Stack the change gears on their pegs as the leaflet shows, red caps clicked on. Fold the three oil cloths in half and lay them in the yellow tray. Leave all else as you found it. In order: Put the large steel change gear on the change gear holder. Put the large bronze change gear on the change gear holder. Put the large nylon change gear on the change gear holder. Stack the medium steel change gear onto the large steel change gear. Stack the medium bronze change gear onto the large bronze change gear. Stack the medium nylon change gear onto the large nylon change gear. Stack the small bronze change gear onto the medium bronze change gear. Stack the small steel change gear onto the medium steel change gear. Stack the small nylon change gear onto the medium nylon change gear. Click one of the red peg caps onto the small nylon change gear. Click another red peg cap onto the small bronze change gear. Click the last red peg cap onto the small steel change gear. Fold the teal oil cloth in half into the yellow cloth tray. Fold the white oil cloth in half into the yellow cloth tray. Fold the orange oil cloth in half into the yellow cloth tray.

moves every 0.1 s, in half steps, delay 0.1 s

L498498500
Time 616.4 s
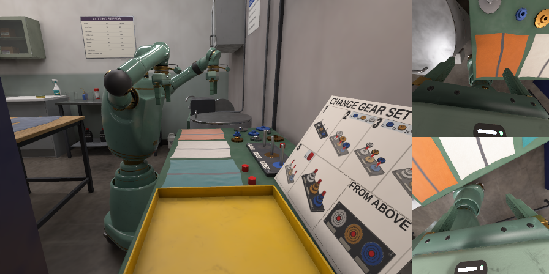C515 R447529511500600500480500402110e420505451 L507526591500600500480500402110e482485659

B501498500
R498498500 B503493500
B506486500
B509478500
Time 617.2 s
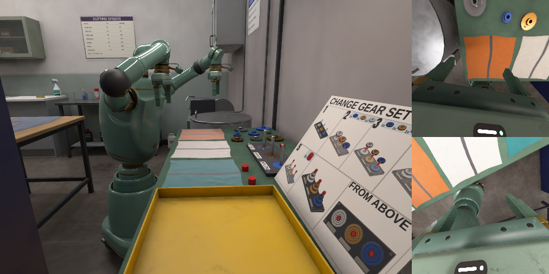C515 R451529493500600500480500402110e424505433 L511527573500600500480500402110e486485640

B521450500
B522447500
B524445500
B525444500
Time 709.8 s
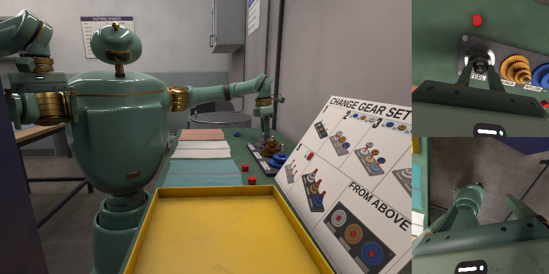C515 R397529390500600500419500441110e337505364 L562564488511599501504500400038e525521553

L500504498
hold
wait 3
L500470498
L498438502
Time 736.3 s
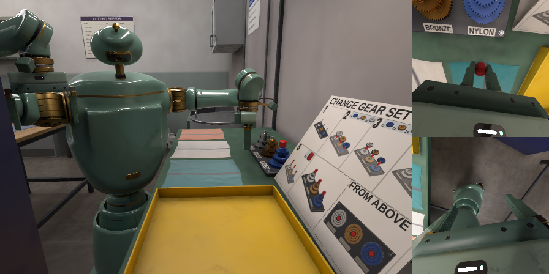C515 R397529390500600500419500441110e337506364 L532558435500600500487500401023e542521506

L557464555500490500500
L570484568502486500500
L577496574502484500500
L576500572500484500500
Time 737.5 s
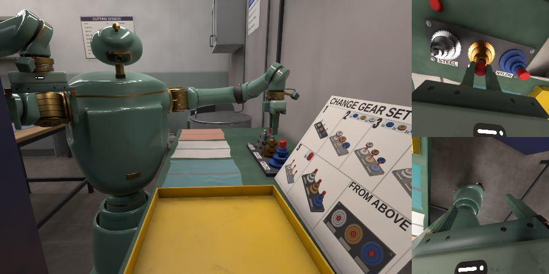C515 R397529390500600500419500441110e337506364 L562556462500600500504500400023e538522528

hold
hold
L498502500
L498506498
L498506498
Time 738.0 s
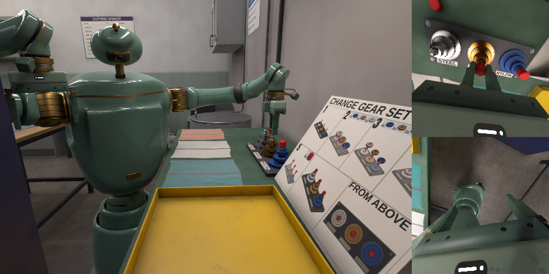C515 R397529390500600500419500441110e337506364 L562556462500600500504500400023e538522528

L498506500
L500506500
L500506500
L500506500
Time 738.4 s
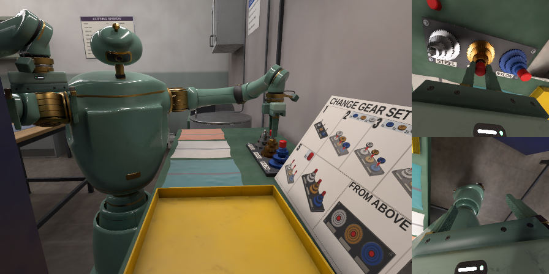C515 R397529390500600500419500441110e337506364 L562558462500600500504500400023e538523528

L500506502
L498504502
L498502500
hold
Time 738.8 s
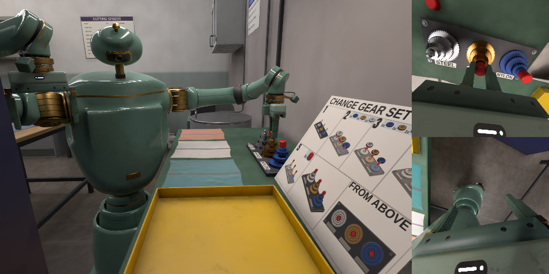C515 R397529390500600500419500441110e337506364 L562559462500600500503500400023e538523528

hold
L498504500
L498508500
L498508500
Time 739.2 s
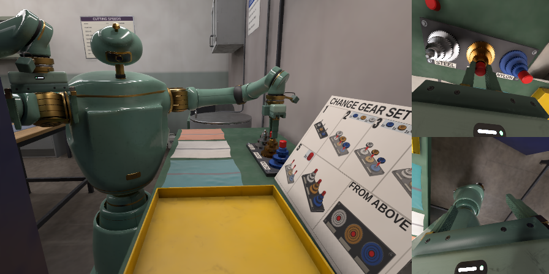C515 R397529390500600500419500441110e337506364 L562559462500600500503500400023e538523529

L498508500
L498508500
L498512500
L498516500
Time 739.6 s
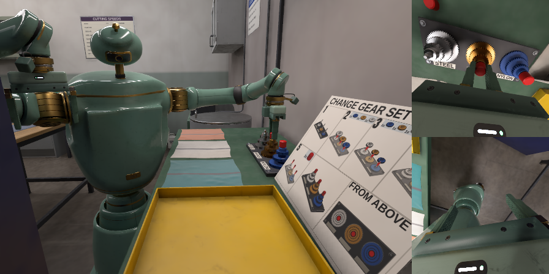C515 R397529390500600500419500441110e337506364 L562560462501600500504500400023e538523529

L496518500
L496522500
L496526500
hold
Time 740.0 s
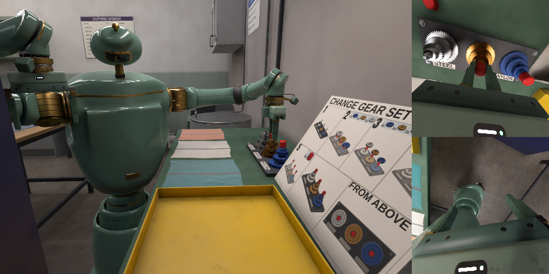C515 R397529390500600500419500441110e337506364 L562561462501600499504499400023e538524529

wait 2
L498516500
L498512500
L498506500
L498502500
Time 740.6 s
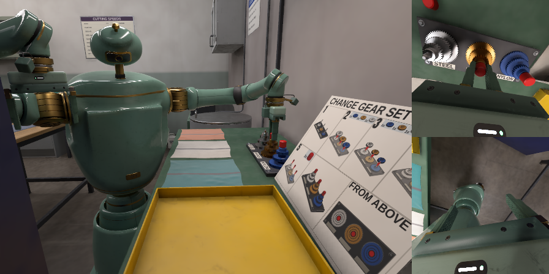C515 R397529390500600500419500441110e337506364 L562561462501600500504500400023e538524529

L498500500
hold
hold
L498500500500500500509
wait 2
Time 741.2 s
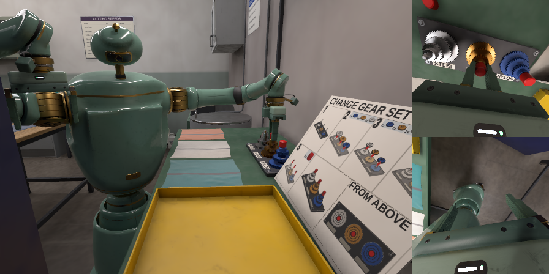C515 R397529390500600500419500441110e337506364 L562561462501600500504499400023e538524529

L498498500
L498496500
L498492500
L498490500
L498488500500500500500
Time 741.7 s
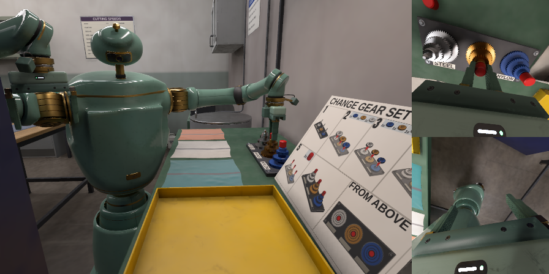C515 R398529390500600500419500441110e337506364 L562561462500600500504500400024e538523529

hold
L498490500500500500509
L498492500
hold
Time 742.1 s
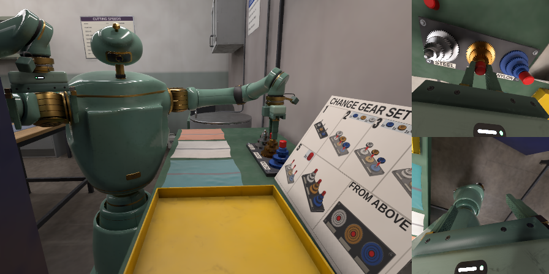C515 R398529390500600500419500441110e337505364 L562560462500600500504500400024e538523529

hold
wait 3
L500498500500500500518
hold
hold
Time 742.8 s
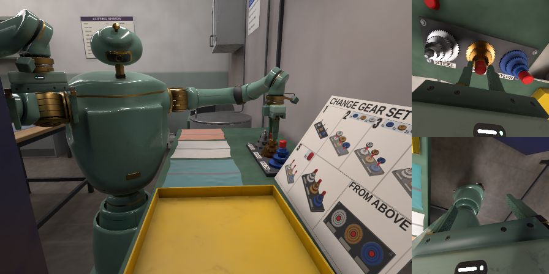C515 R397529390500600500419500441110e337506364 L562559462500600500504500400042e538523528

hold
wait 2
L500468504
L505442512
L521452536
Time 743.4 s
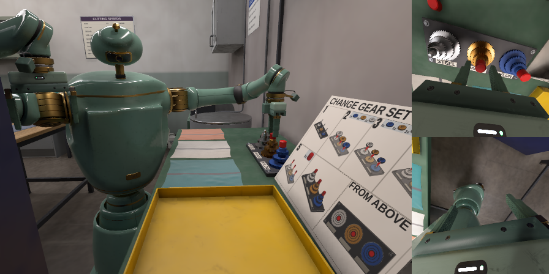C515 R397529390500600500419500441110e337506364 L562553463500600500504500400042e538521528

L542480565
L553498582
L553506584
L551514582
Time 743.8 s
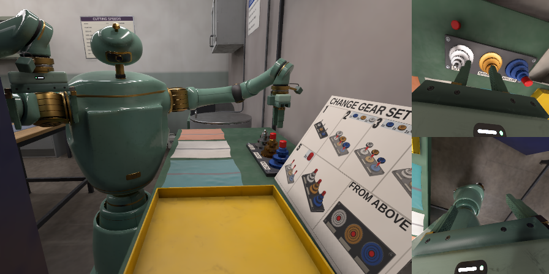C515 R398529390500600500419500441110e337506364 L572551478500600500504500400042e536522536

L549522580
L542532567
L530542550
L521550532
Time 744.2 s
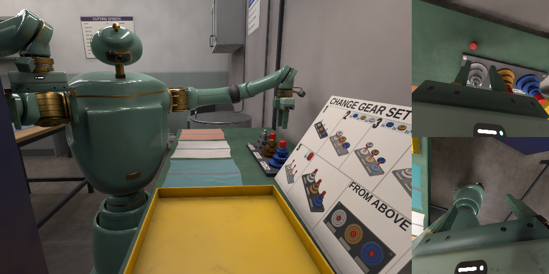C515 R397529390500600500419500441110e337506364 L581558492500600500504500400042e532523542

L516554525
L514556521
L512552521
L507534513
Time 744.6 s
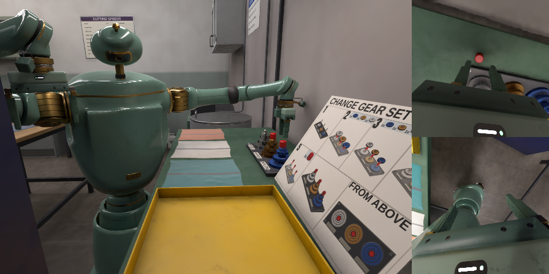C515 R397529390500600500419500441110e337506364 L585570497500600500504500400042e531524545

L500514504
L498502500
hold
hold
L500514498
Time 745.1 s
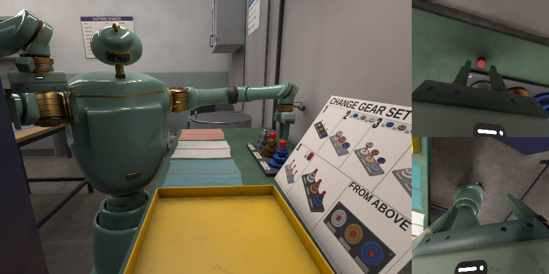C515 R397529390500600500419500441110e337506364 L585572497500600500504500400042e531524546

L498528498
L498534498
L498530498
L500522498
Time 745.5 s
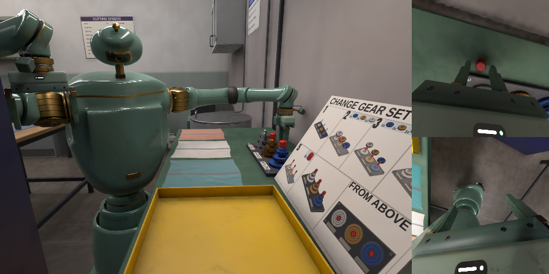C515 R397529390500600500419500441110e337506364 L585578497500600500504500400042e531525546

L500514500
L500508500
hold
hold
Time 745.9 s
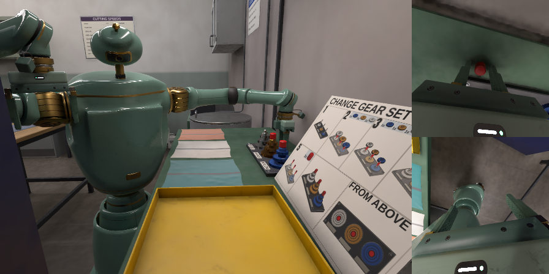C515 R397529390500600500419500441110e337506364 L585581496500600500504500400042e531525546

L498498500500500500472
hold
hold
hold
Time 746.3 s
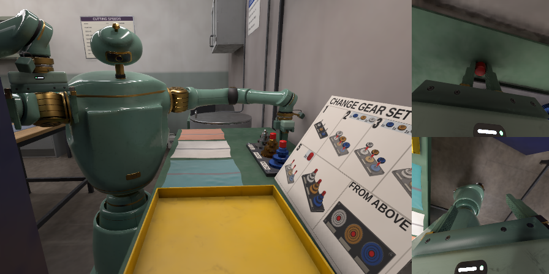C515 R397529390500600500419500441110e337506364 L585581496500600500504500400023e531525546

hold
L500498502
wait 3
L498468500
L496438498
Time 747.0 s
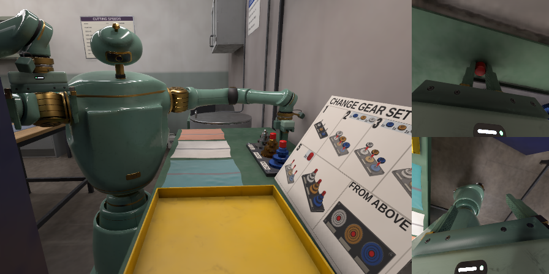C515 R398529390500600500419500441110e337506364 L585579496500600500504500400023e531525546

L494426499
L492426499
L490426497
L483430493
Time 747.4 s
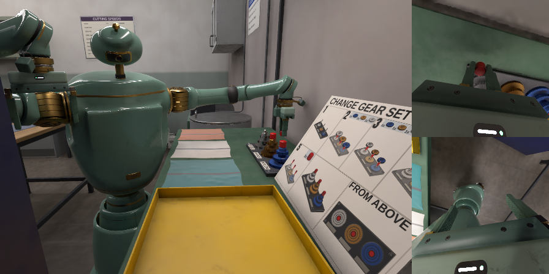C515 R397529390500600500419500441110e337506364 L583563496500600500504500400023e531524545

L461440485
L438454479
L426476478
L426496478
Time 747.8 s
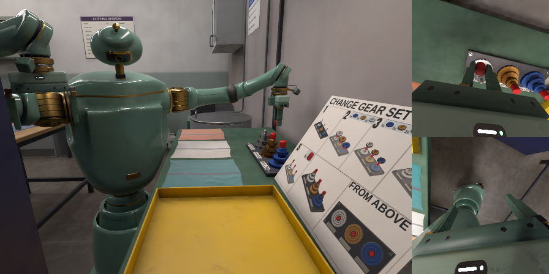C515 R397529390500600500419500441110e337506364 L572553492501600500504500400023e530523547

L438510481
L454516484
L473514490
L488508497
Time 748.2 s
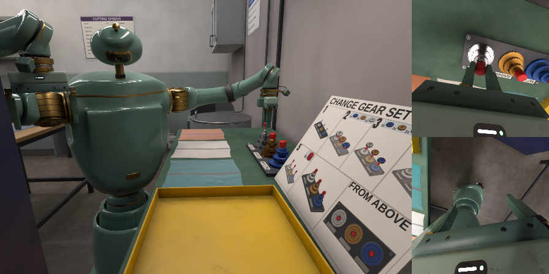C515 R397529390500600500419500441110e337506364 L562555489500600500504500400023e528523550

hold
hold
hold
L498502500
L498506498
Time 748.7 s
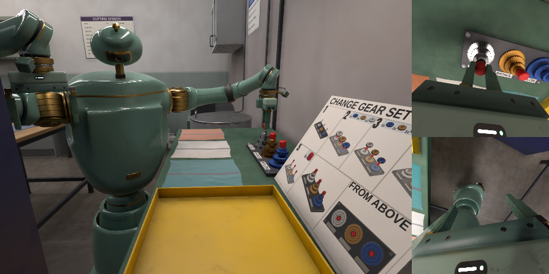C515 R397529390500600500419500441110e337506364 L562556489500600500504500400023e528523550

L498506498
L496506500
L496508500
L498508500
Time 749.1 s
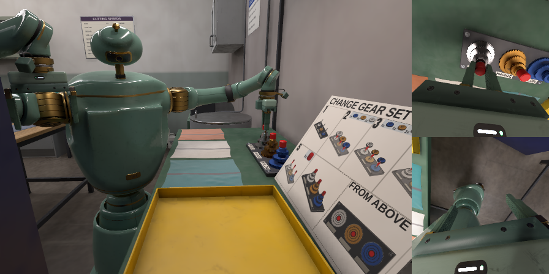C515 R397529390500600500419500441110e337506364 L561558489500600500504500400023e527523550

L500508502
L500508502
L498506500
hold
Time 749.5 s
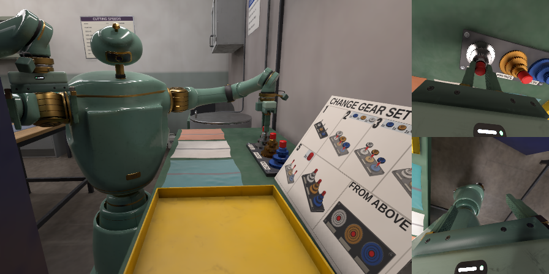C515 R397529390500600500419500441110e337506364 L561559489500600500504500400023e527523551

hold
L498504500
L498508500
L498508500
L498512500
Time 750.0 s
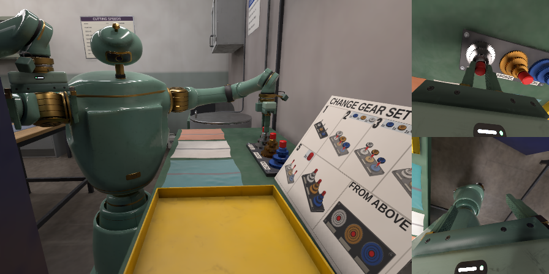C515 R397529390500600500419500441110e337506364 L561560489501600500504500400023e527523551

L498516500
L496518500
L496522500
L498524500
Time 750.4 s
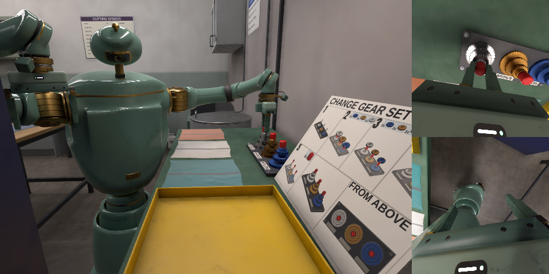C515 R397529390500600500419500441110e337506364 L561560489501600499504499400024e527523551

L498522500
hold
hold
hold
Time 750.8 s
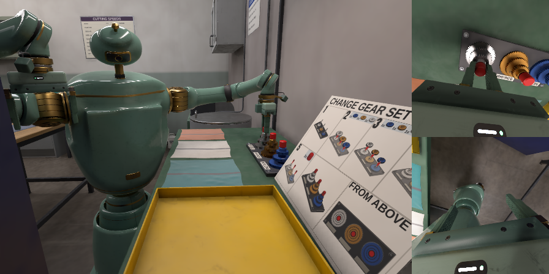C515 R397529390500600500419500441110e337506364 L561561489501600500504500400023e527523551

L498514500
L498510500
L498506500
L498502500
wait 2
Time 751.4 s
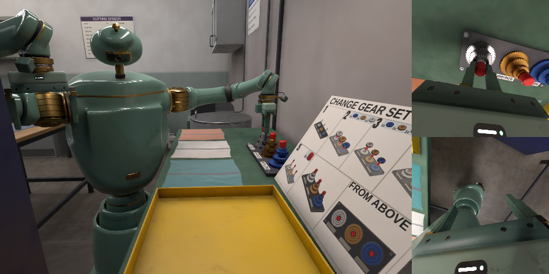C515 R397529390500600500419500441110e337506364 L561561489501600500504500400023e527523551

L498502500500500502509
hold
L498500500
hold
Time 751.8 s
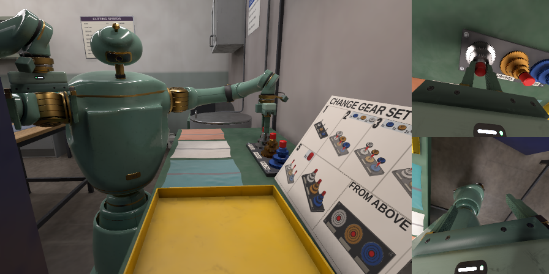C515 R397529390500600500419500441110e337506364 L561561489500600500504500400024e527523551

L498496500
L498494500
L498490500
L498488500
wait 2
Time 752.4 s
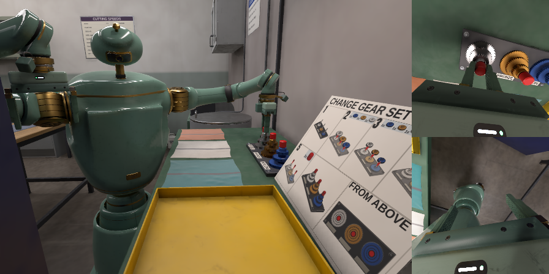C515 R398529390500600500419500441110e337506364 L561560489500600500504500400024e527523551

hold
L500496500500500500518
hold
hold
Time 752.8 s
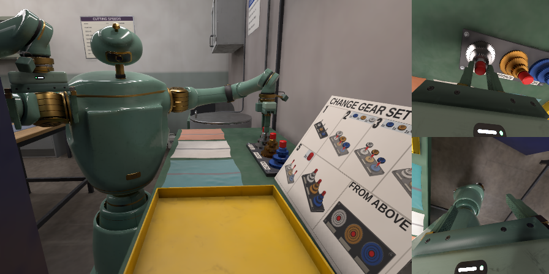C515 R397529390500600500419500441110e337505364 L561559489500600500504500400042e527523551

hold
hold
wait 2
R517504507500510500496 L498482502500516500500
R535510513500522500492e537492489 L498466502500532500500
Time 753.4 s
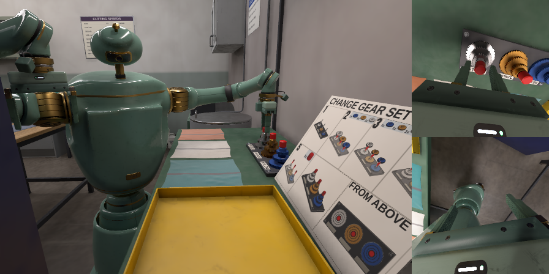C515 R399530390500600500417500444106e338506363 L561558489500600500499500400042e527523551

R543512514500526500500e545490488 L500462498500538500500
R541512515500528500495 L498466496500538500500
R541512515500528498500 L491470493500538500500
R541512515500526498496 L487478489500538500500
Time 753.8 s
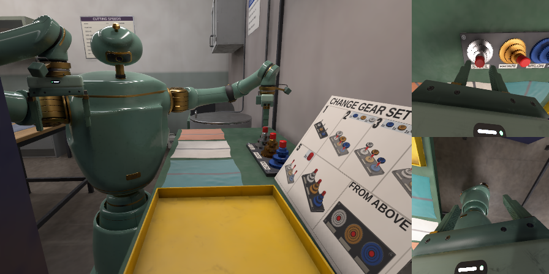C515 R408532393500600500408500462097e349505360 L560551488500600500471500404042e529522548

R541512515500526498500 L483488483500538500500
R542512516500526500496 L478496478500536500500
R541510515500526500500 L474500476500538500500
R541512515500526498495 L472502474500538500500
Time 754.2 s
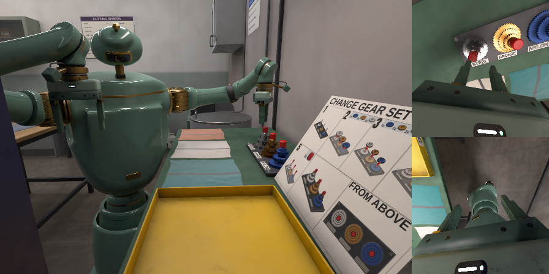C515 R417535396499600500402499481089e361505359 L556549484500600500446500416042e530522546

R541512515500526498500 L474502474500536502500
R541512515500526498496 L474500474500538502500
R543512514500526500500 L474502474500538500500
R541512515500526500496 L472502476500538500500
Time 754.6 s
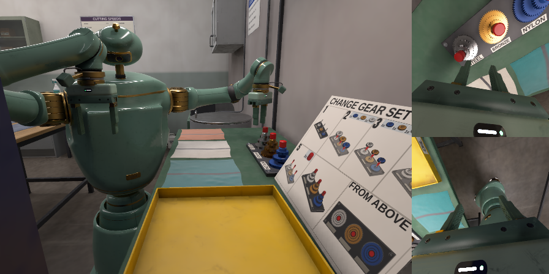C515 R426538399500600500400500500080e371507358 L550550478500600500425500434042e532523543

R542512516500526498500 L472502474500538500500
R541512515500526498496 L474500474500538500503
R540512517500526500500 L474502474500538500500
R538514517500526500496 L476502474500538500500
